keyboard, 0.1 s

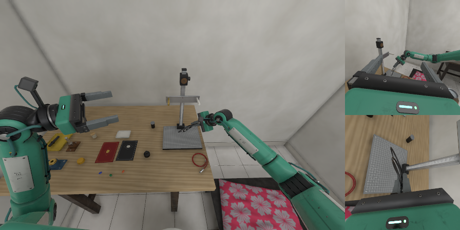R 133 551 549, -57 69 44, -24 -66 71, 3. L -189 223 302, 89 7 46, 45 11 -89, 110. Camera 721, 0 65 76, 100 0 0

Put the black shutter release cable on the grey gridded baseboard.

R> a13 f14 w8 i2 q2 l2 x3
